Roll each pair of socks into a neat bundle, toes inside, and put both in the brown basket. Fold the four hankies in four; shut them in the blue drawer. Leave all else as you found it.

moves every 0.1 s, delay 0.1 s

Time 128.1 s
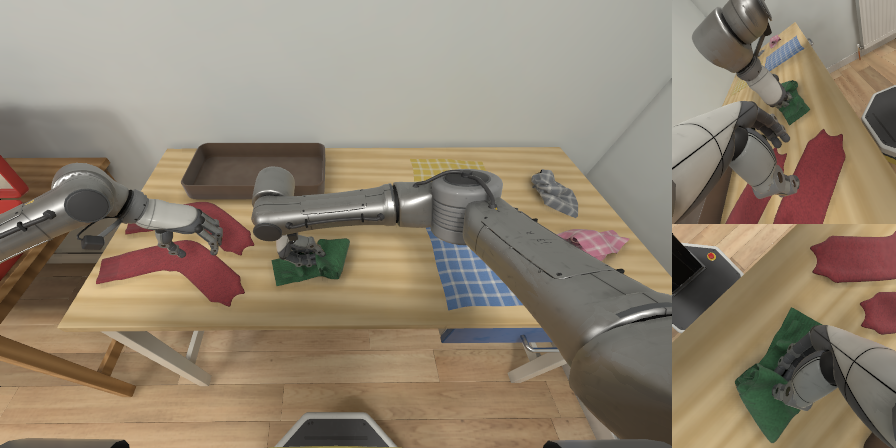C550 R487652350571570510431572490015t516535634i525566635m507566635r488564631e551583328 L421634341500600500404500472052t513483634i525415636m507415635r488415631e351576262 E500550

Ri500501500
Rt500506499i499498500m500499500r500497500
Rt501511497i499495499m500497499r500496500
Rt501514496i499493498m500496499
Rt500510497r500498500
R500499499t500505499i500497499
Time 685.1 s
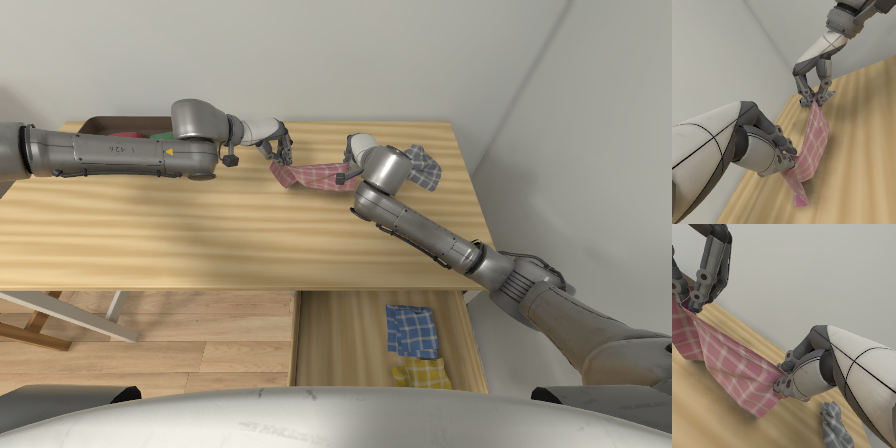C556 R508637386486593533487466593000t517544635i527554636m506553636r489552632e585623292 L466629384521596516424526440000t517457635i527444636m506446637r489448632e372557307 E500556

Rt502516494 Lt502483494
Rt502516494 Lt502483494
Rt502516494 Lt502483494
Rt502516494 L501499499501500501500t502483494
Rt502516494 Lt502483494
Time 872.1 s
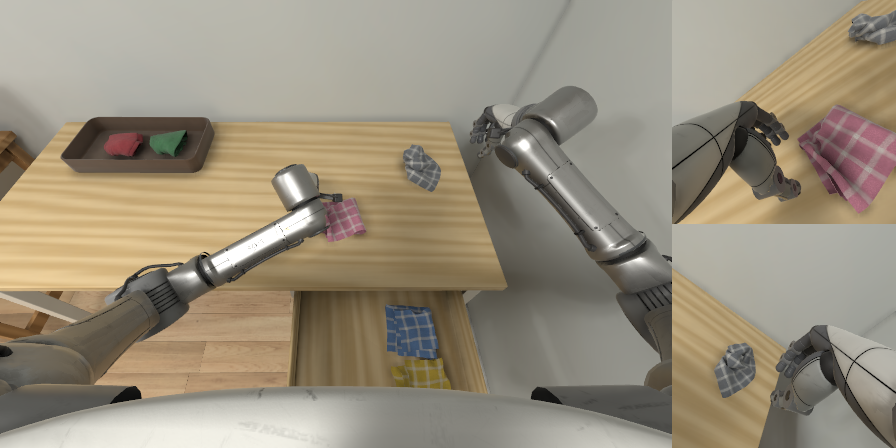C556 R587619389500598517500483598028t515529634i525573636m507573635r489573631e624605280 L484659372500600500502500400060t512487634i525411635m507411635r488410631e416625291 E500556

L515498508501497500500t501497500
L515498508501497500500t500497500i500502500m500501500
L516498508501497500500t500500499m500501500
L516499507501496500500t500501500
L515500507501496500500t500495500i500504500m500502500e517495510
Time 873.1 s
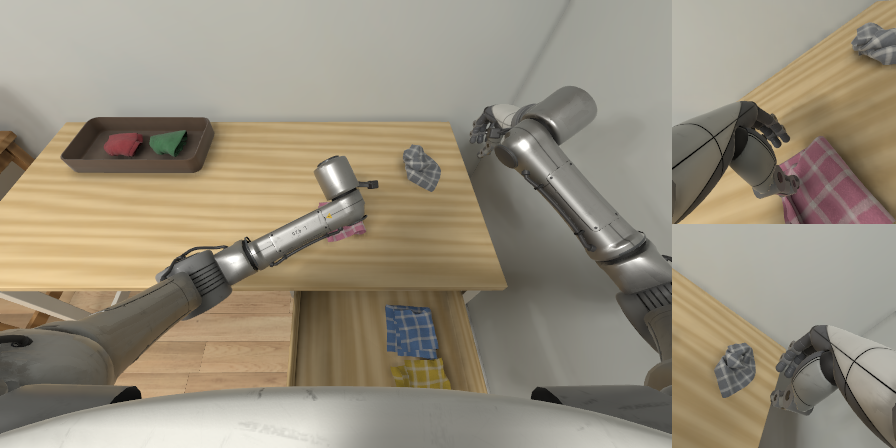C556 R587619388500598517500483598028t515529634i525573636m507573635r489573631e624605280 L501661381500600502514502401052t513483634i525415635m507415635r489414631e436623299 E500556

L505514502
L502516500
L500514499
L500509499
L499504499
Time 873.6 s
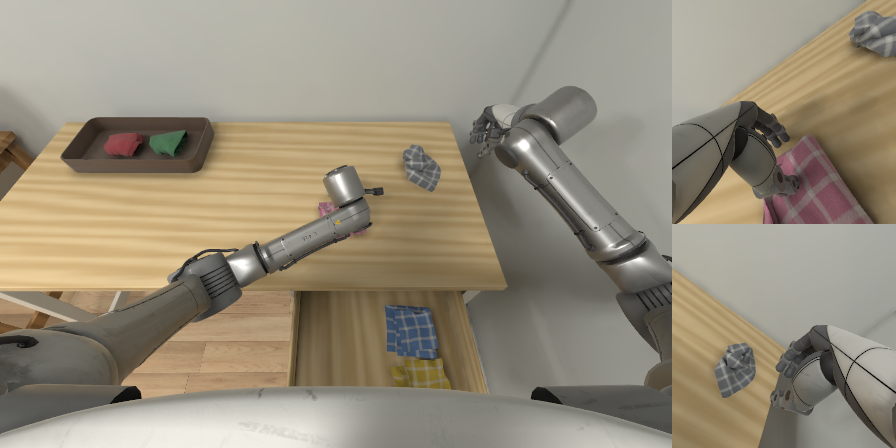C556 R587619388500598517500483598028t515529634i525573636m507573635r489573631e624605280 L503669382500600502516502401052t513483634i525415635m507415635r489414631e439624298 E500556

hold
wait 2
L499500499
L499501499
L499502499
L499502499
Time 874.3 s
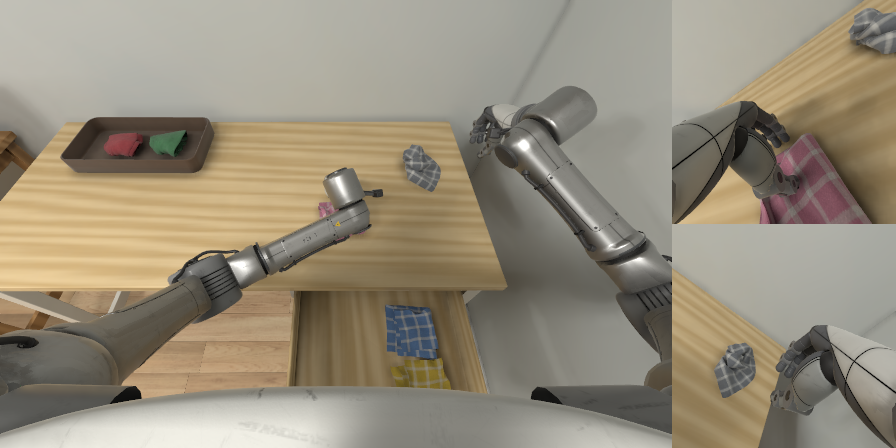C556 R587619388500598517500483598028t515529634i525573636m507573635r489573631e624605280 L502670382500600502516502401052t513483634i525415635m507415635r489414631e439624297 E500556

L499502499
L499502499
L499503499
hold
L499502499
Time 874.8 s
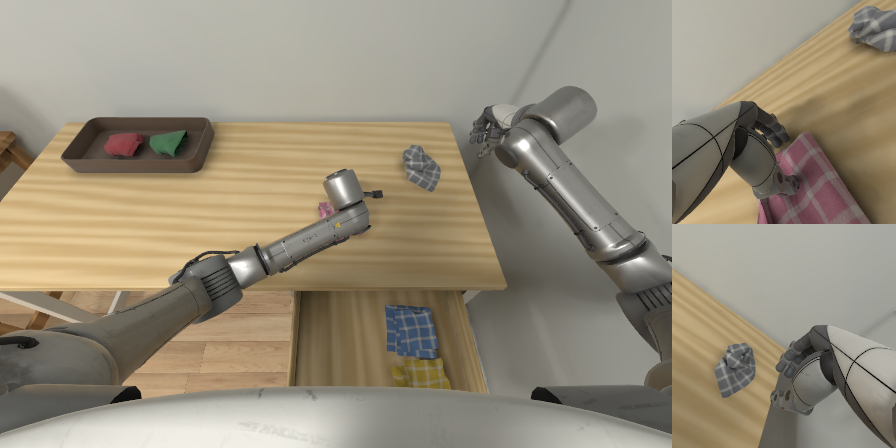C556 R587619389500598517500483598028t515529634i525573636m507573635r489573631e623605280 L502671383500600502516502401052t513483634i525415635m507415635r489414631e439624298 E500556

hold
hold
Lt500500501
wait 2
L499502498t500497500i500504500m500504500r500503500
L499501497t501495500i500505500m500505500r500505500
L500501496i500505500m500505500r500505500
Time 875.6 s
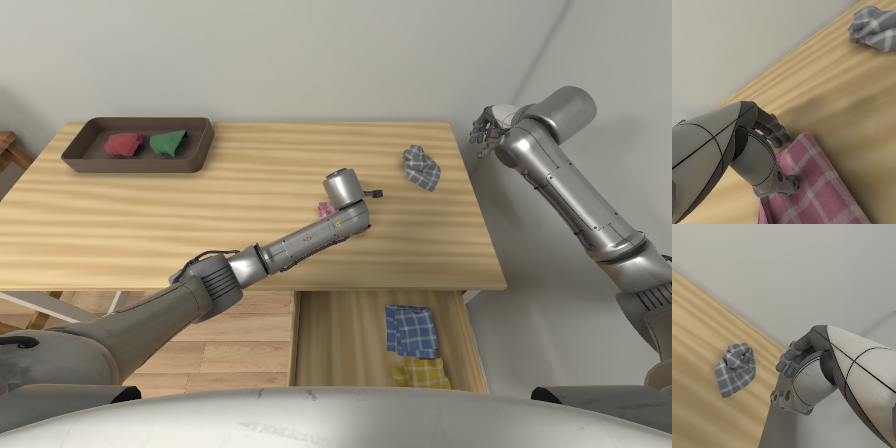C556 R587619389500598517500483598028t515529634i525573636m507573635r489573631e623605280 L502671382500600502516502401047t513482634i525418635m507418635r489416631e439624297 E500556

L500501496t501496500i500505500m500505500r500505500
L500502496t501496500i500505500m500505500r500505500
L499502496t501496500i500505500m500505500r500505500
L500501496t501496500i500505500m500505500r500505500
L500502496t501496500i500505500m500505500r500505500
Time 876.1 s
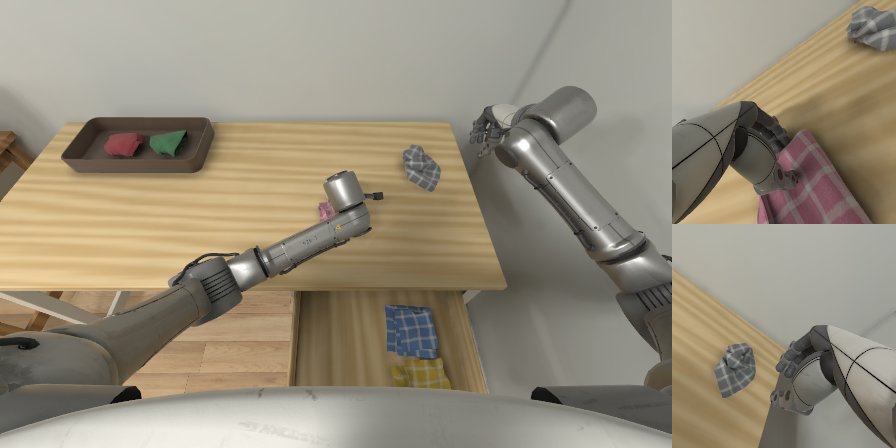C556 R587619389500598517500483598028t515529634i525573636m507573635r489573631e624605280 L503671381500600502516502401034t514476634i525425636m506425635r489424631e439625296 E500556

L500502496t501496500i500505500m500505500r500505500
L500502495i500506500m500506500r500505500
L500502495t501497501i500506500m500506500r500505500
L500502496t500497501i500506500m500506500r500505500
L499502496t500497501i500506500m500506500r500505500
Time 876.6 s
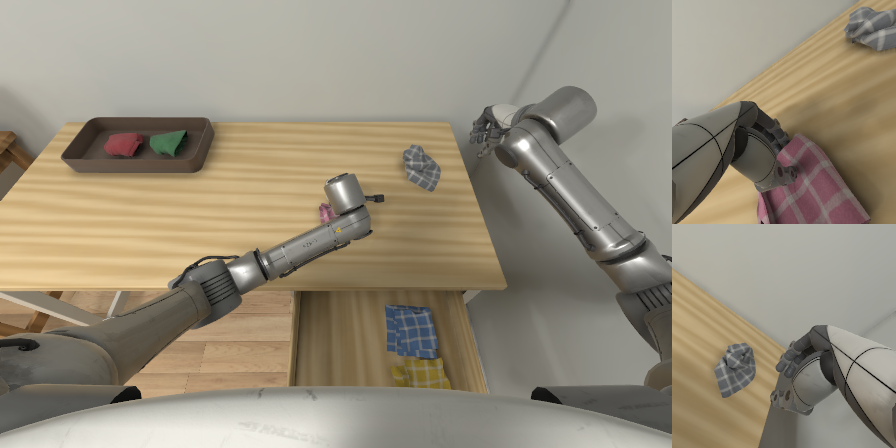C556 R587619389500598517500483598028t515529634i525573636m507573635r489573631e624605280 L503671379500600502516502401020t515470634i525434636m507433636r489432631e439626295 E500556

L499503495t501495500i500506500m500506500r500505500
L500503495t501495500i500506500m500506500r500505500
L500503496t501495500i500506500m500507499r500505500
L500503496t501495500i500507500m500507499r500505500
Lt501494500i500507499m500507499r500505500
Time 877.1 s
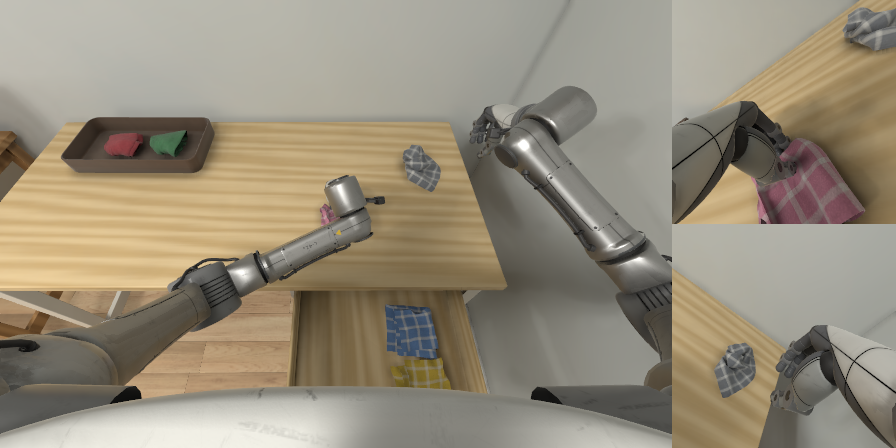C556 R587619389500598517500483598028t515529634i525573636m507573635r489573631e624605280 L503671378500600502516502401006t516464635i525442636m507440636r489440632e438627295 E500556

L499503498t501494500i499507498m500507499r500506500
Lt500498499m500507499r500506500
L499503499t501494499m499503499r500506500
Lt501488497i498506498m499504498
L499502498t502482495i498508497m499505497
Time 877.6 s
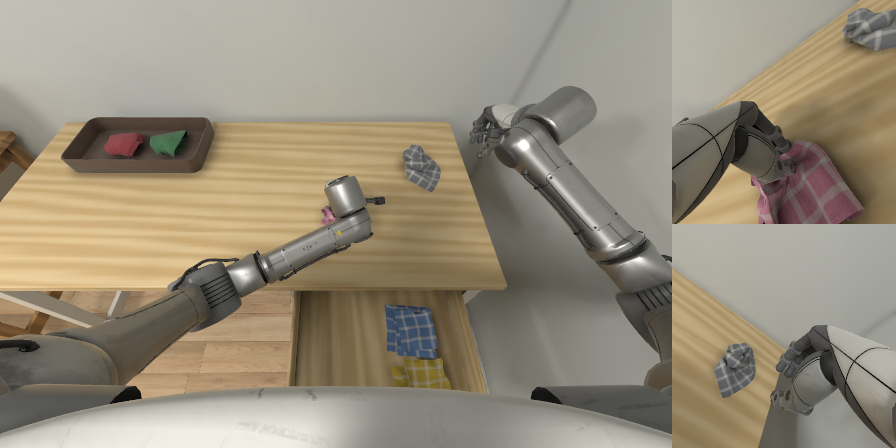C556 R587619389500598517500483598028t515529634i525573636m507573635r489573631e623605280 L503671378500600502516502401001t516463635i525446635m506444636r489448632e438627295 E500556

Lt502481494i498509497
Lt502482494i498510496m500506497
Lt502482494
Lt502481494
Lt502481494m499507497
Lt502481494
L499499499t502481494
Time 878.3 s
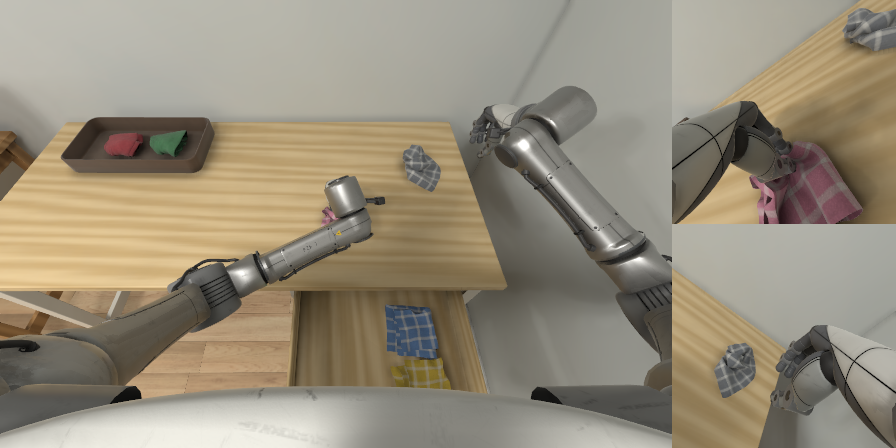C556 R587619389500598517500483598028t515529634i525573636m507573635r489573631e623605280 L503670378500600503516502401000t516463635i526448635m507444636r489449632e438627294 E500556

L499498498t502481494
L499496498500501500500t502481494
L499492497499502500500t502481494
L499488497499503500500t502481494
L499487497500503500500t502481494
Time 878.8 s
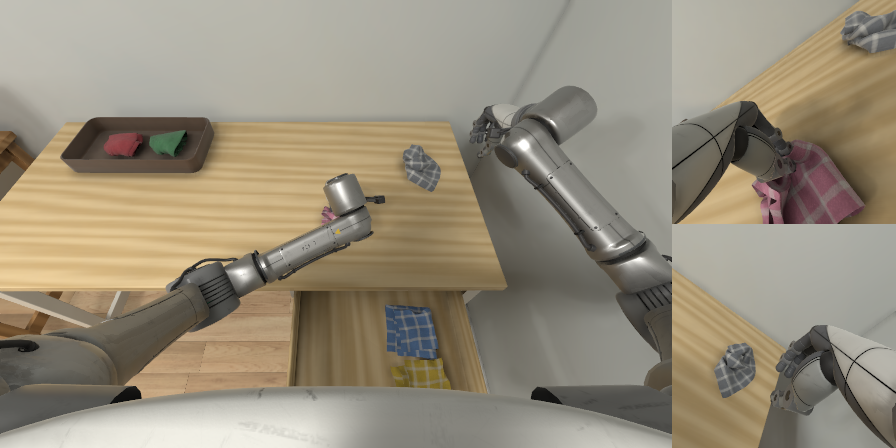C556 R587619388500598517500483598028t515529634i525573636m507573635r489573631e623605280 L503667377500600501513501401000t516462635i526449635m506446636r489449632e437626295 E500556

L499488496501503500500t502481494
L499488495501504500500t502481494
L499490495501504500500t502481494
L499492496501503500500t502481494
L499495498t502481494
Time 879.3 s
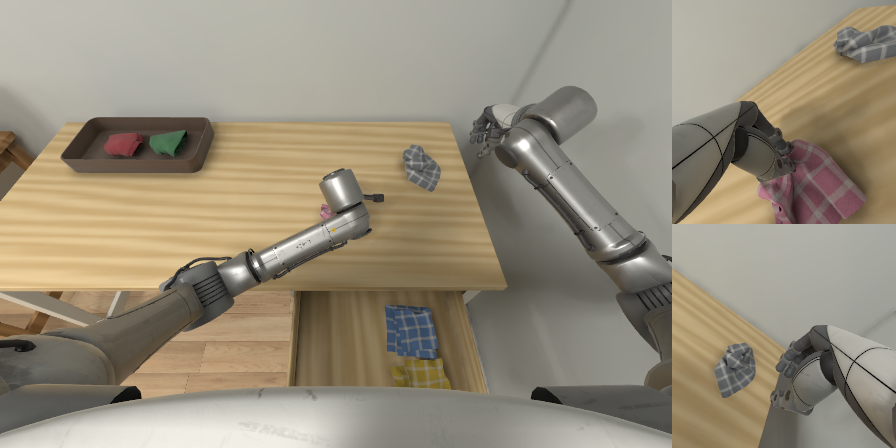C556 R587619388500598517500483598028t515529634i525573636m507573635r489573631e624605280 L503662375500600503507503400000t516462635i526449635m506446636r489449632e434626295 E500556

L499498499500501500500t502481494
Lt502481494
Lt502481494
Lt502481494
L499496498t502481494
L499493497500501500500t502481494
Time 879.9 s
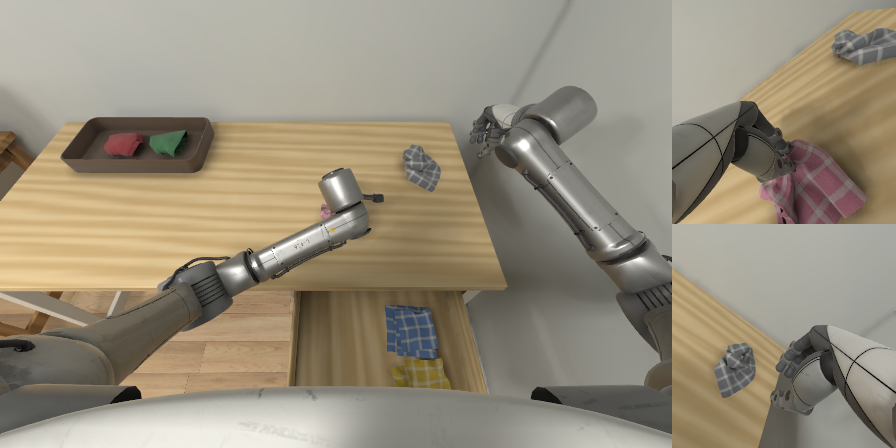C556 R587619388500598517500483598028t515529634i525573636m507573635r489573631e624605280 L503661375500600503506503400000t516462635i526449635m506446636r489449632e434626295 E500556

L499488494501502500500t502481494
L499484492501502500500t502481494
L499482491501503500500t502481494e494497503
L499481490501504500500t502481494e493497503
L498481489502505500500t502481494e492498502
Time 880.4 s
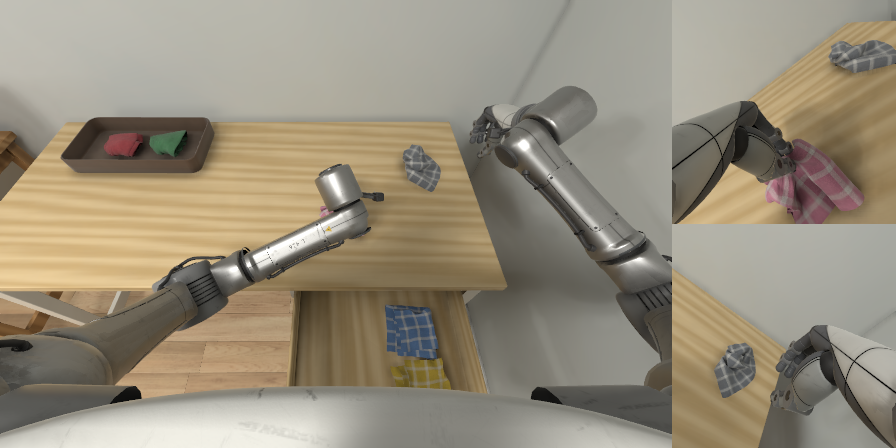C556 R587619388500598517500483598028t515529634i525573636m507573635r489573631e624605280 L503653371500600505500505400000t516462635i526449635m506446636r489449632e431626295 E500556

L497482488502507500500t502481494
L496483488502509500500t502481494
L496483487502509500500t502481494
L495485487502509499500t502481494
L495488487502510499500t502481494
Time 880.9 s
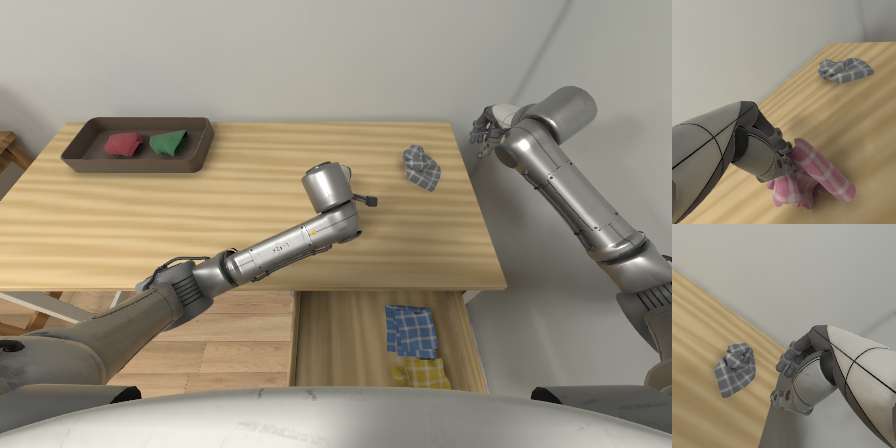C556 R587619388500598517500483598028t515529634i525573636m507573635r489573631e624605280 L502644365502600510485510402000t516462635i526449635m506446636r489449632e424625294 E500556

L495491488502511499500t502481494
L496494489501512499500t502481494
L496495489501512499500t502481494
L496495489502511499500t502481494
L496496489502511499500t502481494e480494499
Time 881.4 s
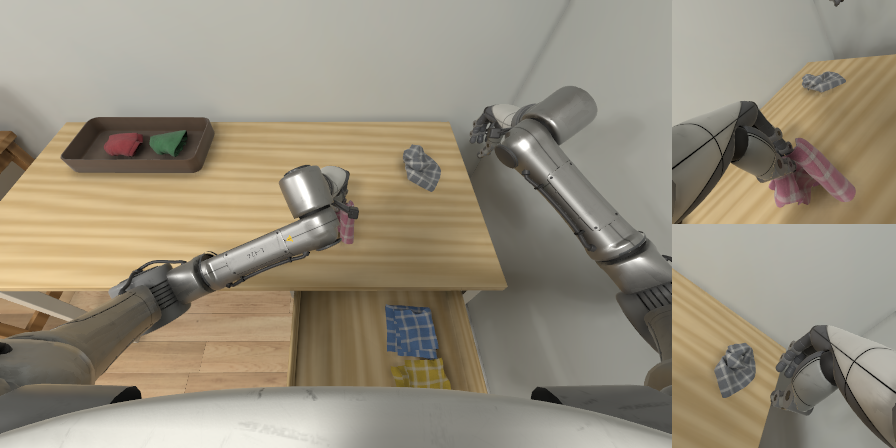C556 R587619389500598517500483598028t515529634i525573636m507573635r489573631e624605280 L500641359505599512465513407000t516462635i526449635m506446636r489449632e414624292 E500556

L496496490501511499500t502481494
L495497490501511499500t502481494
L496497491502511499500t502481494
L496497491502511498500t502481494
L496497491501511498500t502481494
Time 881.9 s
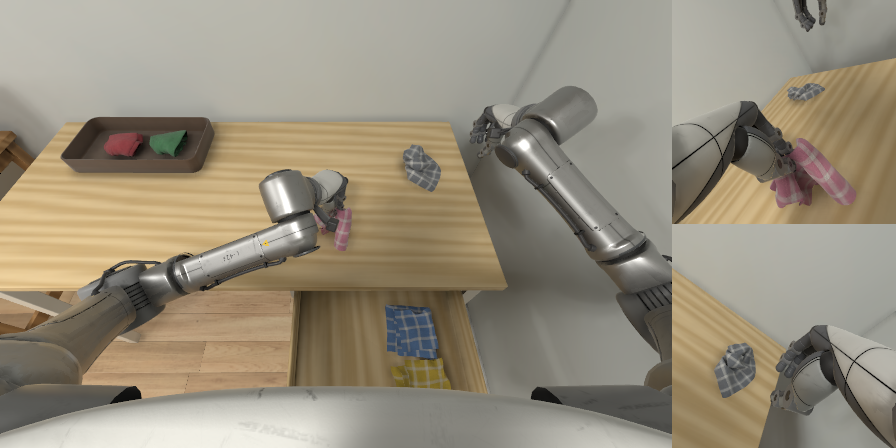C556 R587619389500598517500483598028t515529634i525573636m507573635r489573631e624605280 L499639354510598514446517417000t516462635i526449635m506446636r489449632e404621290 E500556

L496498492501511499500t502481494
L497498492502511499500t502481494
L497498493502510499500t502481494
L497499494501508499500t502481494
L498499496500505499500t502481494
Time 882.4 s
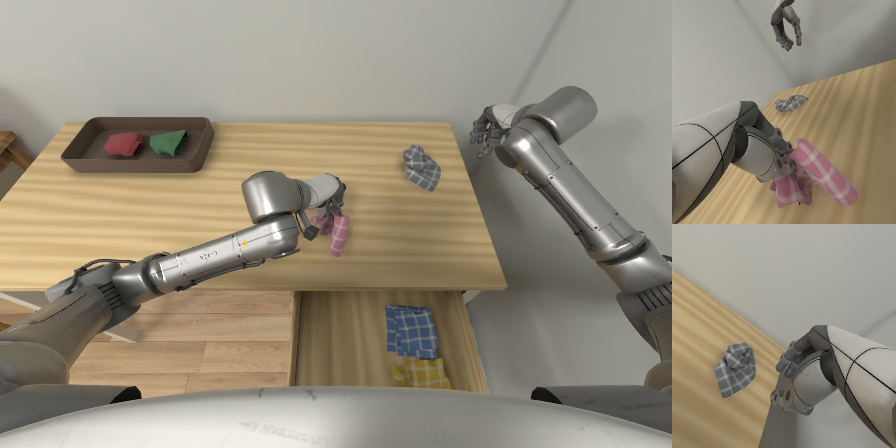C556 R587619389500598517500483598028t515529634i525573636m507573635r489573631e624605280 L498639351514598515432520430000t516462635i526449635m506446636r489449632e396617290 E500556

Lt502481494
Lt502481494
Lt502481494
Lt502481494
Lt502481494
Lt502481494
Lt502481494
Lt502481494
L499499497501501500500t502481494
